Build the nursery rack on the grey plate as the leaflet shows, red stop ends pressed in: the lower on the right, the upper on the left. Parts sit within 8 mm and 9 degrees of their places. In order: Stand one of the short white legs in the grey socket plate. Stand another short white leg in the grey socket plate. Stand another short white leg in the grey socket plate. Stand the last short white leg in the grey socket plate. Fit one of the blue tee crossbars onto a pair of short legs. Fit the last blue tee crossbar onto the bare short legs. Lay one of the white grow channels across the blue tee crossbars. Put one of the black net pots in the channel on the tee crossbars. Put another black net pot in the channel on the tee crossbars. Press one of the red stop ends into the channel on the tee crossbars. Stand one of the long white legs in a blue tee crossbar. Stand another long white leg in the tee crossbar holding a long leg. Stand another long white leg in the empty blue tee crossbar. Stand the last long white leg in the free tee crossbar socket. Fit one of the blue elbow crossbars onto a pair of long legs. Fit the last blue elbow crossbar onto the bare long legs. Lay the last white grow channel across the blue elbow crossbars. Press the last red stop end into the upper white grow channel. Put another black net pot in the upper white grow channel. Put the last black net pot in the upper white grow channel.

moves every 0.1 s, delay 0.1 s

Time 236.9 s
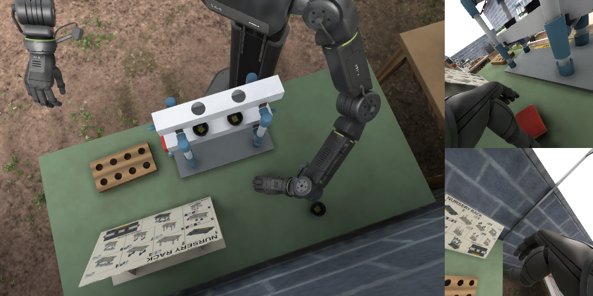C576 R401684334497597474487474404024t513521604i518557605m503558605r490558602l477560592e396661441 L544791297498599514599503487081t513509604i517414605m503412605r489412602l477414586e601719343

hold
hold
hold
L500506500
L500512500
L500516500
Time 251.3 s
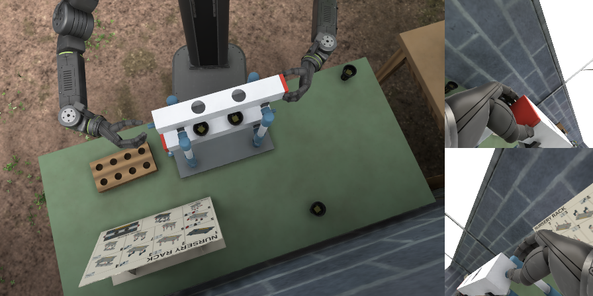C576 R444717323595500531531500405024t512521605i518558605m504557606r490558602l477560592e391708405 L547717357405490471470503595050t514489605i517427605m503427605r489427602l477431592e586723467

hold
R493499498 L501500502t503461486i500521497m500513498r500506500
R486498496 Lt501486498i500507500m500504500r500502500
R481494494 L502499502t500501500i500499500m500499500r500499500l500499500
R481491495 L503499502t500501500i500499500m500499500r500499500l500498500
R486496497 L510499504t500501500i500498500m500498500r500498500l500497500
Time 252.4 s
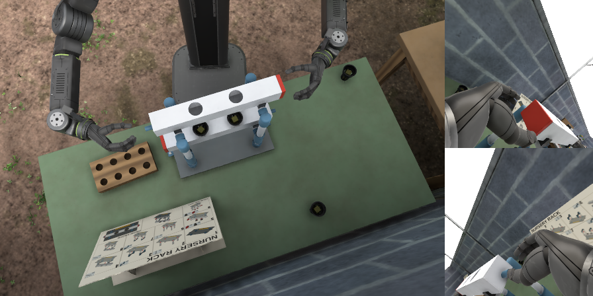C576 R436717321595500531531500405024t512521605i518558605m504557606r490558602l477560592e392706402 L557720361404500471471503596069t514499604i518417605m503418605r489418602l477423591e590719470

L536524523507500478500t499503500i500499500m500499500r500499500
L536525524507500478500t500499501i500502501m500503500r500503500
L536525524507500477500i500504501m500504500r500504500e517470515
L536525525507499477500i500504500e516469514
L536525525507500477500m500502500e513471513
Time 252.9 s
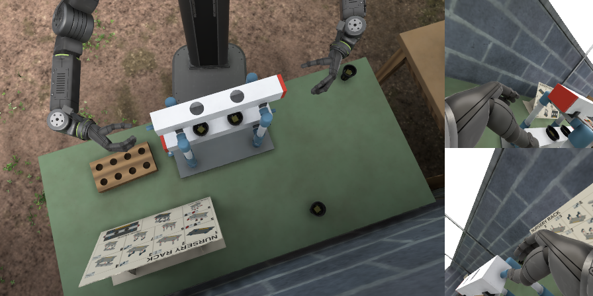C576 R436717321595500531531500405024t512521605i518558605m504557606r490558602l477560592e392706402 L572732371410533472471502596075t513504605i518417606m503416605r489417602l477418589e598707477

L536526526508500478500
L536525526508500478500
L535525527508499478500
L535525527507500477500
L535526528507500477500
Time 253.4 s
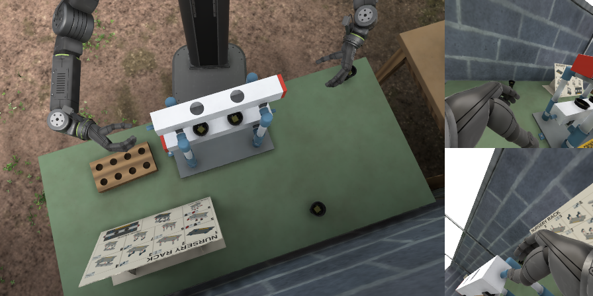C576 R436717321595500531531500405024t512521605i518558605m504557606r490558602l477560592e392706402 L588744381426563477471501596074t513504605i518418605m503418605r489418602l477418589e602696483

L536527528507500477500e497496512
L536527527508499477500e491508513
L537528526508499477500e490511512
L537529526508499477500e490511509
L537530525508500477500e492509506
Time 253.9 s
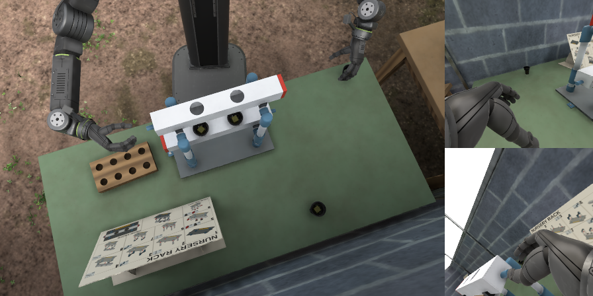C576 R436717321595500531531500405024t512521605i518558605m504557606r490558602l477560592e392706402 L604756392450585484470500596074t513504605i518418605m503418605r489418602l477418589e600695489

L537531524508500478500e495505504
L537533523508500478500e499501500
L536535523507499477500e502499498
L532536521507499478500
L527537518506500480500
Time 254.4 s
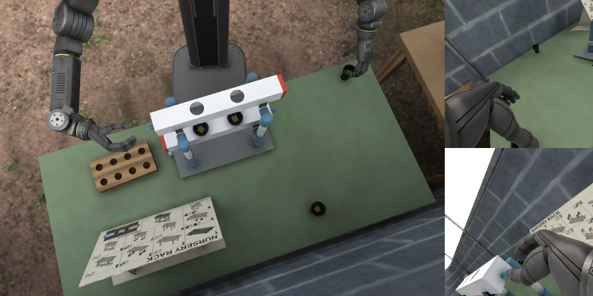C576 R436717321595500531531500405024t512521605i518558605m504557606r490558602l477560592e392706402 L621771402480598494470500595074t513504605i518418605m503418605r489418602l477418589e598698490

L518533512505500484500
L510527507504500488500
L504517503
hold
hold
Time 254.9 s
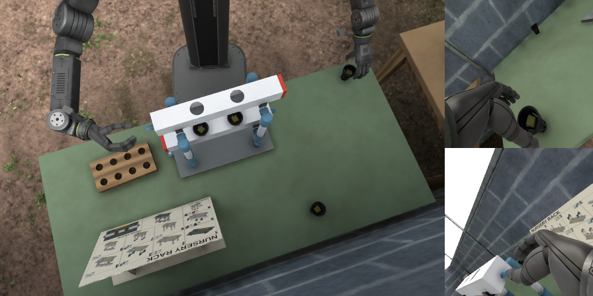C576 R436717321595500531531500405024t512521605i518558605m504557606r490558602l477560592e392706402 L628783406499600500470499595074t513504605i518418605m503418605r489418602l477418589e597701488

L499500501
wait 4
R498499501
hold
hold
hold
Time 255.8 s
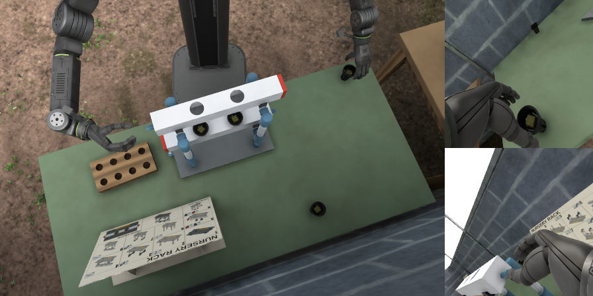C576 R436717321595500531531500405024t512521605i518558605m504557606r490558602l477560592e392706402 L628783406499600500470500595074t513504605i518418605m503418605r489418602l477418589e597702488

hold
L501504502500500499500
L502509503
L501515503
L501517501
L500514501
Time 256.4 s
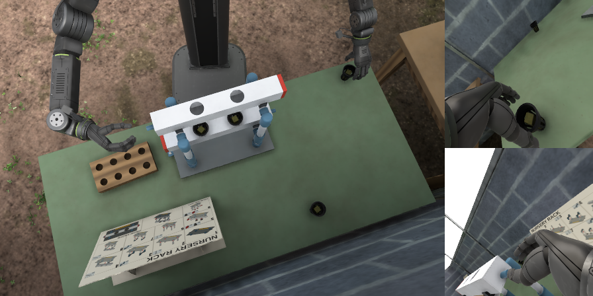C576 R436717321595500531531500405024t512521605i518558605m504557606r490558602l477560592e392706402 L629786407500600500470500595074t513504605i518418605m503418605r489418602l477418589e597703487

hold
hold
hold
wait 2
L499500501t500499500i500503500m500502500r500504500l500502501
Lt500493500i500509500m500508500r500509500l500507503
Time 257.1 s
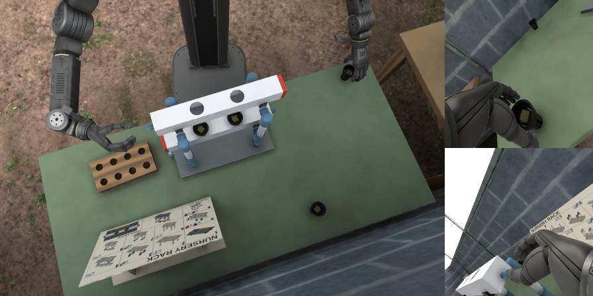C576 R436717321595500531531500405024t512521605i518558605m504557606r490558602l477560592e392706402 L629789407500600500470500595074t513504605i518418605m503418605r489418602l477418589e596705485

L499501501t500489500i500512500m500512500r500513500l500511503
Lt500490500i500512500m500512500r500513500l500511502
Lt500491499i500507500m500511500r500505500l500505500
L500497500t500491500i500505500m500505500r500505500l500503499
L499489500499501499500t500502500i500501500m500501500r500504500l500504500
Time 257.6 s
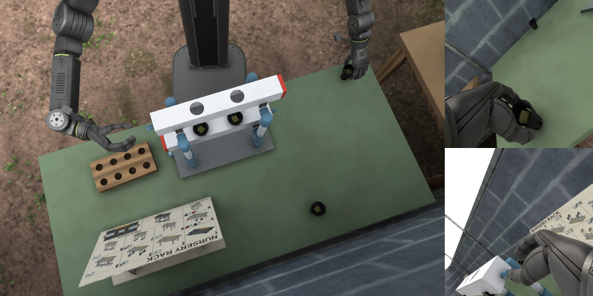C576 R436717321595500531531500405024t512521605i518558605m504557606r490558602l477560592e392706402 L629790407500600500470500595047t513492605i517432605m503432606r489432602l477431592e596705485

L497478500499503499500t500498500i500503500r500505500l500505500
L491464497500507500500t500493499i500505499m500502499
L483452493500511500500
L474445489501515500500t500491499i500506499m500504499r500502500l500502500e504480513
L468443486500516500500i500506500m500505500r500503500l500503500e495495514
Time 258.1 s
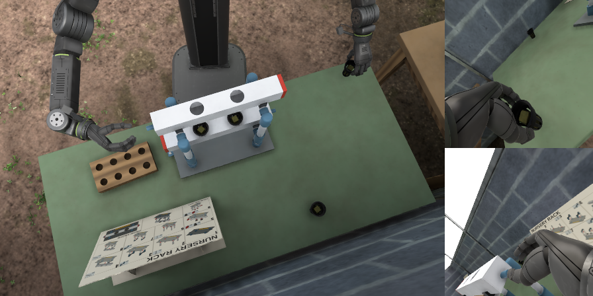C576 R436717321595500531531500405024t512521605i518558605m504557606r490558602l477560592e392706402 L626777405501600500478500597046t513491604i518433605m503432605r489437602l477436592e598699489

L465442485500516501500t500491500e490507512
L464442484500516501500e490511507
L463441484500516500500e495509501
L463442484500515500500e502501496
L462442484500514500500
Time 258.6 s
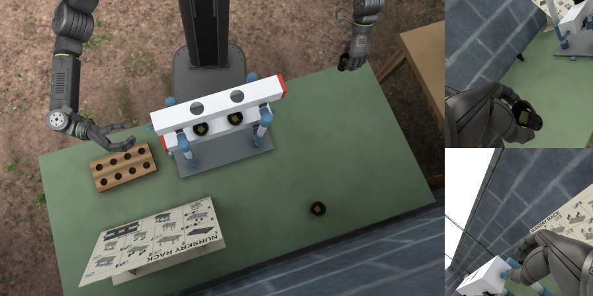C576 R436717321595500531531500405024t512521605i518558605m504557606r490558602l477560592e392705402 L611753398501600500500500600046t513491605i518434605m503433606r489440602l477438592e596699493

L462443483500513501500
L460444483500512501500
L458446483500511501500
L455448483500511501500
L454450483500510501500
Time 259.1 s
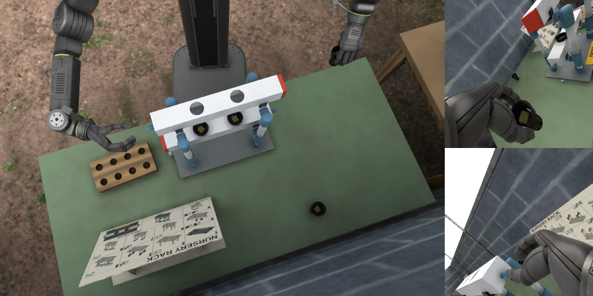C576 R436717321595500531531500405024t512521605i518558605m504557606r490558602l477560592e392706402 L595730391501600500518500598046t513491605i518434605m503433606r489440602l477438592e601695488

L452452483500509500500
L450454483500509500500e521471462
L448456483500508500500t501490499e521464458
L446458483500508501500e520457456
L445460483499507501500
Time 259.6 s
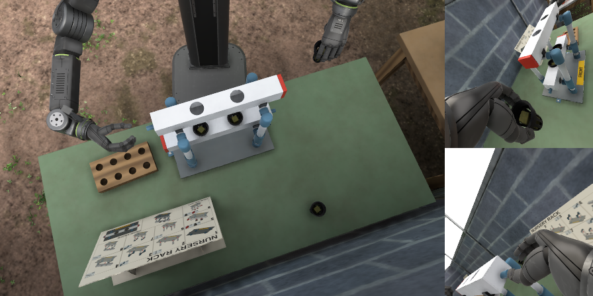C576 R436717321595500531531500405024t512521605i518558605m504557606r490558602l477560592e392706402 L574711383501600501531499595045t513491605i518434605m503433606r489440602l477438592e609685474

L445461482499507501500
L444463481500506501500
L444465478500505501500
L443470474500505501500
L443475469499504501500e478431440
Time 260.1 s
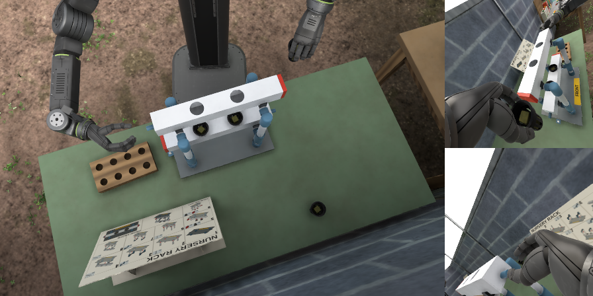C576 R436717321595500531531500405024t512521605i518558605m504557606r490558602l477560592e392706402 L551695375501600501539499592045t513491605i518434605m503433606r489440602l477438592e613661452

L443482465499504501500e469440438
L443489461499504501500e462450437
L443495458e458460438
L445499457499502501500
L450502460499502501500
